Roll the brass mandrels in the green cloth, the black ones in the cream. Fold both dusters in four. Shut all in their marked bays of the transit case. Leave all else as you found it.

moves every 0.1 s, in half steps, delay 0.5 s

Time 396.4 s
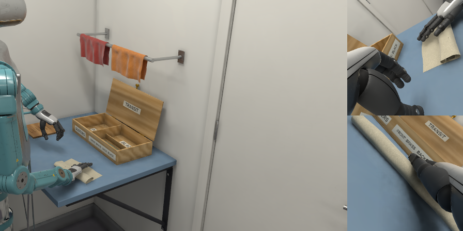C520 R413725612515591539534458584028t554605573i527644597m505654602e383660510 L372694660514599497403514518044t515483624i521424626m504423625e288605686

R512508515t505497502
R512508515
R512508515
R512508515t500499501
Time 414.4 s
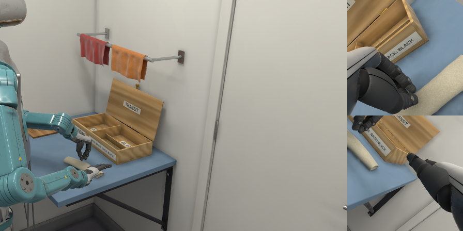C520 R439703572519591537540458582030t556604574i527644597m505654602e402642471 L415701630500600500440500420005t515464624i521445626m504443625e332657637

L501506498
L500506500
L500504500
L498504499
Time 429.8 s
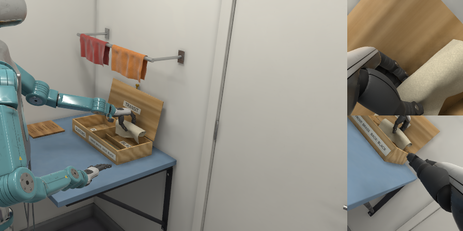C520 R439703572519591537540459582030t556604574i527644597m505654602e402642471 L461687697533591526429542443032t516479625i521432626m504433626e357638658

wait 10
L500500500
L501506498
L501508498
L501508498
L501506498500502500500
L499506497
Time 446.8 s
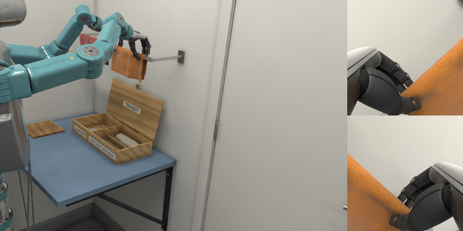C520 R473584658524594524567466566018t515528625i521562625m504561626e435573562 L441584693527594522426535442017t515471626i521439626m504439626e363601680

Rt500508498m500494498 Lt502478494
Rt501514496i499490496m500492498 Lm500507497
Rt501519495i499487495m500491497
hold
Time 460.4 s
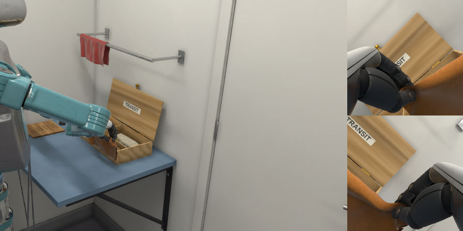C520 R447674627539584538560446559000t517539624i521551626m505546624e444615535 L416674662543584534434554448000t515458623i521446625m504448623e328627682

R496526494 L496524494
R489524490 L489524490
R484522486 L482524485
R481522483 L480522484
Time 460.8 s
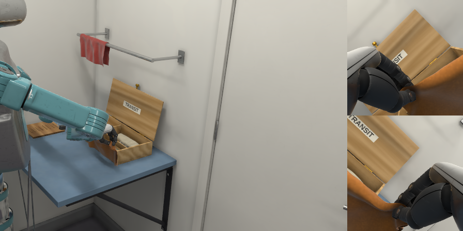C520 R447679627539584539560445558000t517539624i521551626m505546624e442618536 L416680663543584534435555448000t515458623i521446625m504448623e327630680

R479520482 L479520482e498508493
R477518481 L479518480
R478516479 L478516479
R478518479 L476518479
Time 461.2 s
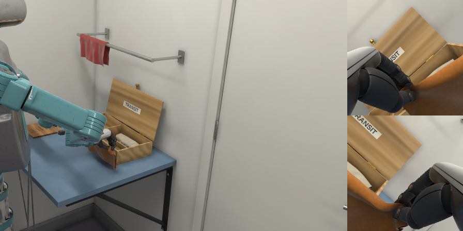C520 R446685626540583539559444558000t517539624i521551626m505546624e440621536 L415685661544583535435556449000t515458623i521446625m504448623e327632678

R478518479e495510496 L478518479
R477520481 L479520482
R479522482 L479522482
R479524482 L479524482
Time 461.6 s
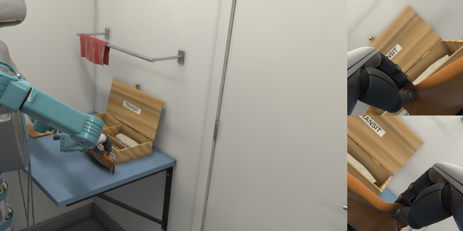C520 R442689622540583539559444558000t517539624i521551626m505546624e438625535 L410689657544583535435556449000t515458623i521446625m504448623e326634677

R481524483 L479524482
R481524483 L481524483
R481524483 L481524483
R481524483 L481522483e500510489
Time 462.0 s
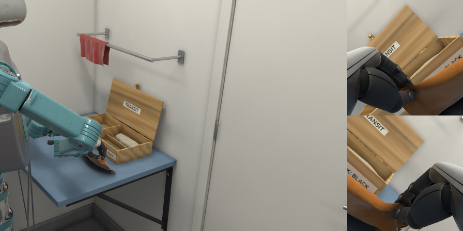C520 R437693618540583539559444558000t517539624i521551626m505546624e437628533 L406693653544583535435556449000t515458623i521446625m504448623e324637674

R481524483 L480524484e501508490
R482522485 L484522486
R482522485 L482522485
R482520485 L483520483
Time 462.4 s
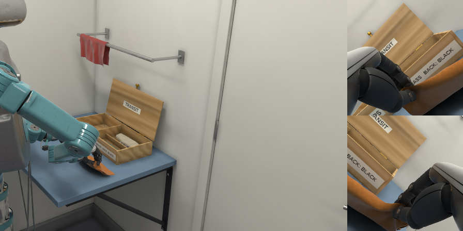C520 R432698614540583539559444558000t517539624i521551626m505546624e434632532 L401699649544583535435556448000t515458623i521446625m504448623e323640671

R482518485 L483518483
R484516484e488516485 L484514486
R484512484e488516481 L482514485
R484510486 L484510486
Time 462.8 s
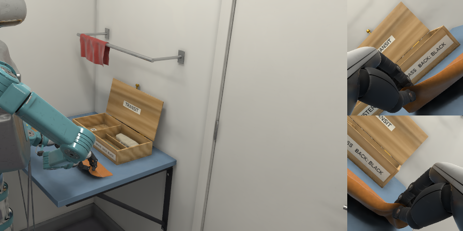C520 R428703610540583539559444558000t517539624i521551626m505546624e431635530 L397703646544583535435556449000t515458623i521446625m504448623e323643669

R483508488 L484508486
R485508488 L486508486
R487506489 L487506489
R492504493 L492504493
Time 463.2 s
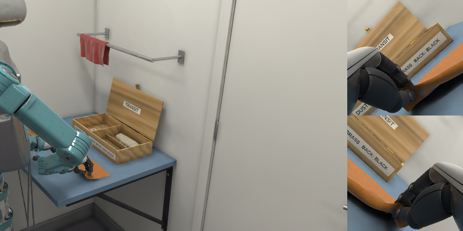C520 R424707607540583539559444558000t517539624i521551626m505546624e429639528 L393707642544583535435556448000t515458623i521446625m504448623e321645666

R497500497
hold
hold
Ri497473485
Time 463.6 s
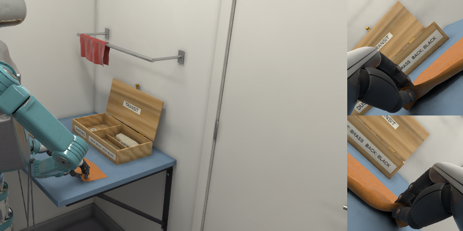C520 R421709604540583539559444558000t517539624i521551626m505546624e427641526 L390709639544583535435556449000t515458623i521446625m504448623e320647663

Rt502526488i498482491m500496497 Lt503478489i499516492m500504497
Rt500506497i499502499m499509500 Lt501497498i500501498m500495500
Rt499492500i500511499m499513500 Lt500512502i501491501m500489502
Rt498489501i500513500m500519502 Lt501515502i501489501m500488502
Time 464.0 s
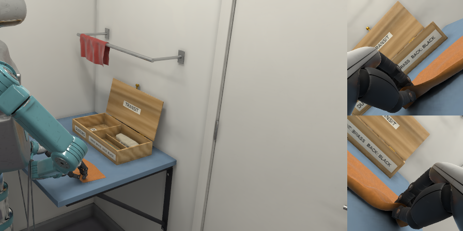C520 R420710603540583539559444558000t517539624i521551626m505546624e426642526 L389710638544583535435556449000t515458623i521446625m504448623e320647663

Rt498486501i500513499m500517501 Lt501516502i501489501
Rt499493501i500506500m500509501 Lt500507501i500495501m500496501
Rt500498500i500501500m500502500 Lt500502500i500499500
Rm500498500 Li500501500m500501500
hold
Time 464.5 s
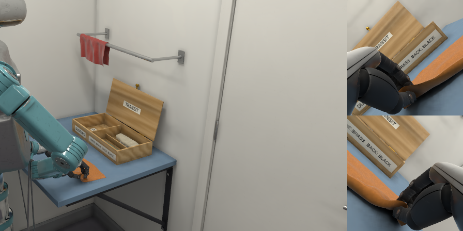C520 R420710603540583539559444558003t516538623i521557625m504555624e426642526 L389710638544583535435556449005t515461623i521442625m504441624e320647663

Ri500499500
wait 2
R495500496 L495500496
R489500490 L490500492t499502501
R486500486 L486498486
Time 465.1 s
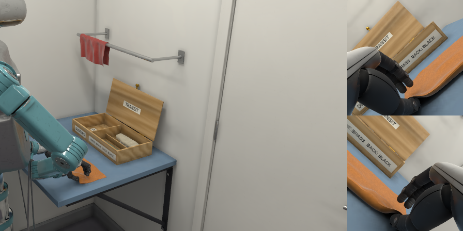C520 R420710603540583539559444558021t515528624i521565625m504565625e426642526 L389710638544583535435556449020t515471624i521435625m504435626e320647663

R486498486 L486496486
R486494486 L486492486
R487488489 L487488489
R490486492 L490488492t500499500
R492486493e506494500 L492488493
L495492496
